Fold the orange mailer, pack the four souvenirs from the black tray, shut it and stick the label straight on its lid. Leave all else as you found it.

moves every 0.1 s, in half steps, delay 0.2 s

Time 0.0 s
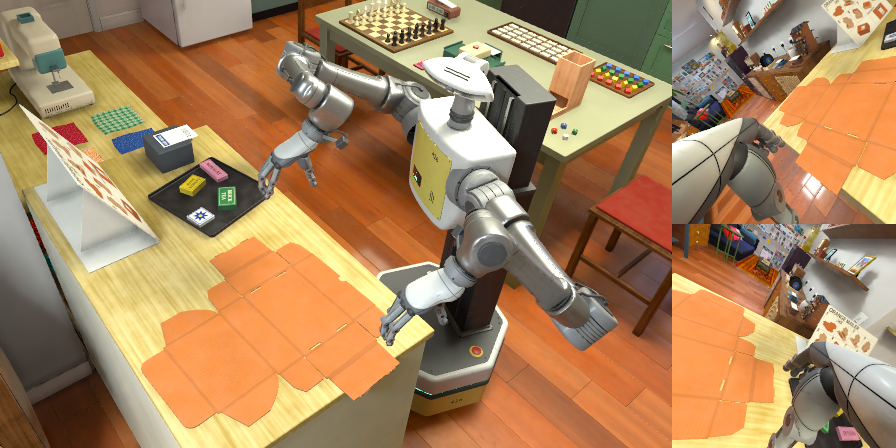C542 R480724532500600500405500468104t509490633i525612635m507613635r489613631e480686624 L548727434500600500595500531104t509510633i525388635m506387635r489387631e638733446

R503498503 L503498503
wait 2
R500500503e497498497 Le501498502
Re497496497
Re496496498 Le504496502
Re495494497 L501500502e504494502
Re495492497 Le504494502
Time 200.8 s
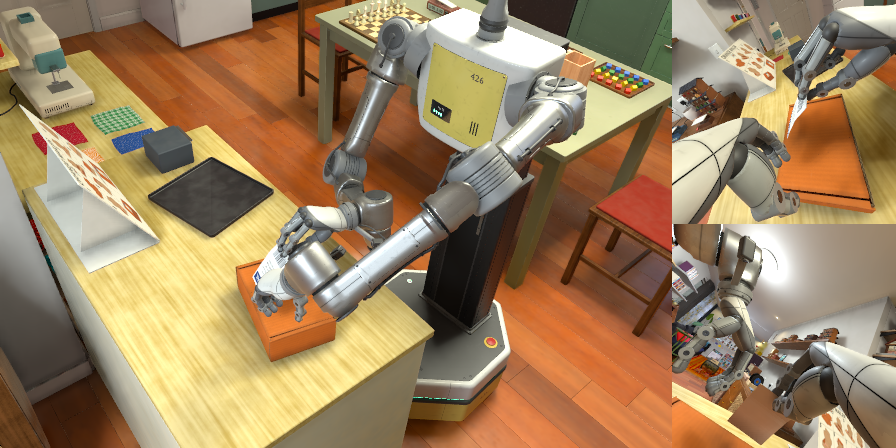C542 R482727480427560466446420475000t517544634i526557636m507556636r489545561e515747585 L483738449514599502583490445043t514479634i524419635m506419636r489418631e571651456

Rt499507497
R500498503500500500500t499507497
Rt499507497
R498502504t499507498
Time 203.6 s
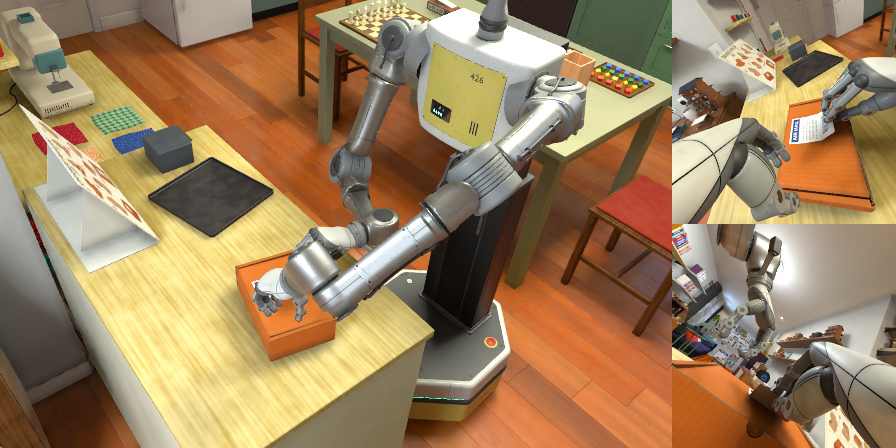C542 R488745484429561465446421472000t517543634i526557636m507556636r489545561e519752594 L483738449514599502583490445043t514479634i525419635m506419636r489418631e571652456

Rt498507498 L489508537e489518506
Rt498507498 L479514569500498500500e482512512
Rt498507498 L474518583e474510519
Rt498507497 L474520583500498500500
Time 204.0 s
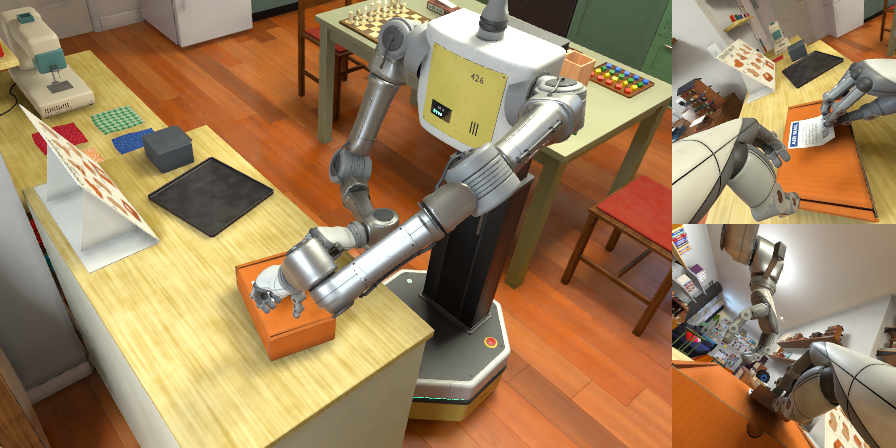C542 R488745484429561465446421472000t517543634i526557636m507556636r489545561e519752594 L481740456514599502583490445043t514479634i524419635m506419636r488419631e570652457

Rt498507497 L477528570
Rt498507497 L480532552
Rt497507498 L490534529
Rt498505499i499497499m500498499 L498532510
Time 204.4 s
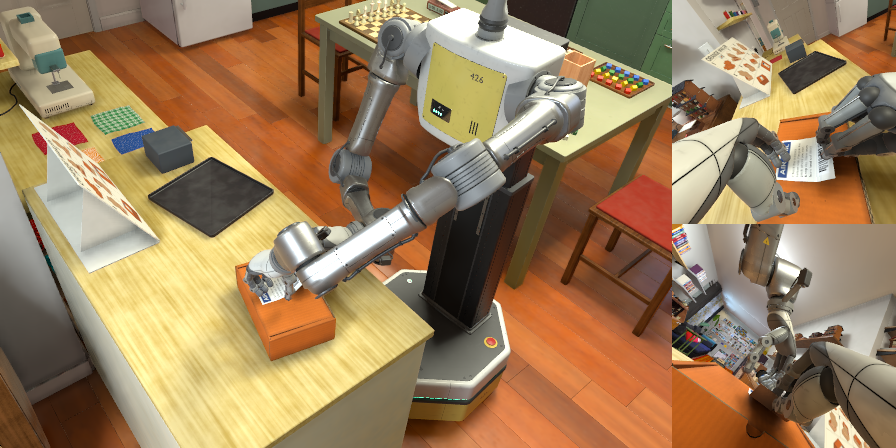C542 R488745484429561465446421472000t517543634i526557636m507556636r489545561e519752594 L476745470514599503583489446043t514479634i524419635m506419636r488419631e566653460

R500498500t499502500i500499500m500499500 L503526500
Rt500500499i500501500m500501500 L507526497
R496500498t500499500 L507526497
R493502498i500501500m500501500 Lm500496502
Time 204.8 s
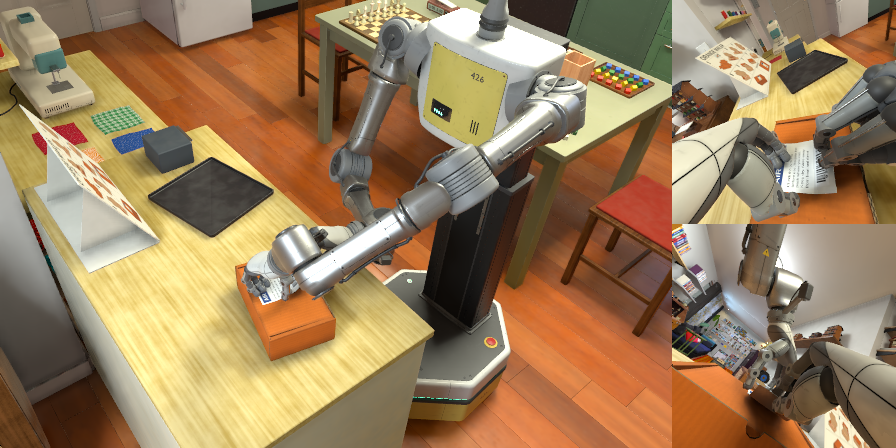C542 R488745485429561465446420472000t517543634i526557636m507557636r489545561e519751594 L474749472512599503584491446042t514479634i524420635m507422634r488419631e564658462

R493502498t500498500i500502500m500501500 Li501499501m500495503
Rt499496500i500504500m500503500 Lr501499501
R496500498t499491500i500508500m500508500r500499503 Lm499494504
R497500500t498489500i500508500m500509500r500499506 Li500498501m499493504
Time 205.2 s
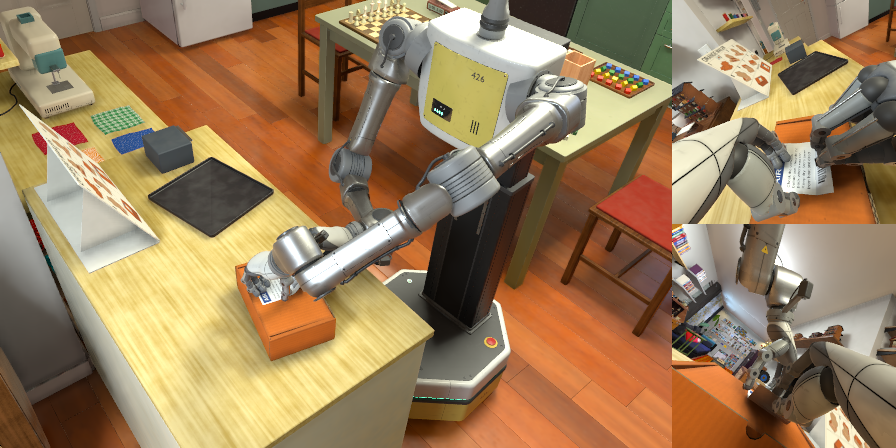C542 R487745484429561465446420472000t517542634i526559636m507558636r489545561e519751593 L474749472511599504584492446041t514479634i525421635m507423633r488420631e564659461

Rt498489500r500498507 Lm499492504
Rt499491500r500499506
R498500501t499494500 Li500498500m499491504r500499500
R508500507r500500502
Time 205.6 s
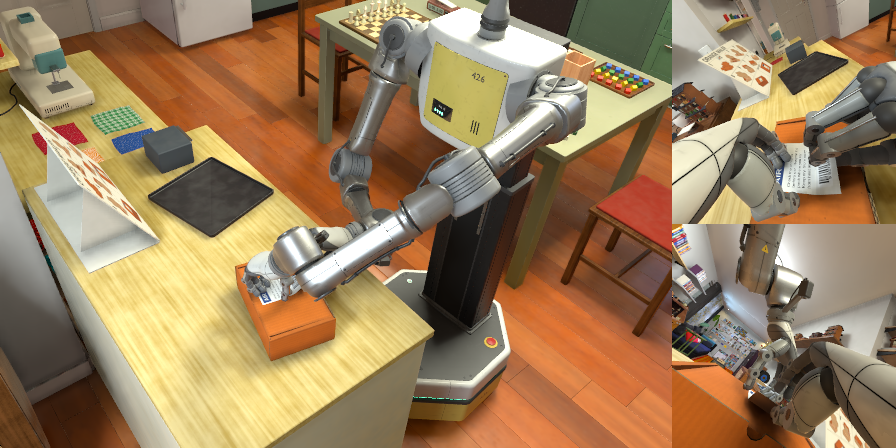C542 R487745484429561465446420472021t515530634i526567636m507567636r489543569e519751593 L474749472511599504584493446041t514479634i525420635m507422634r489419632e564659461

R519500510 Lm498490504
R527496514t500501500 Li500497501m498489505
R530494514 Lm498487505
R524494511t500502500 Lm499485506r499497501
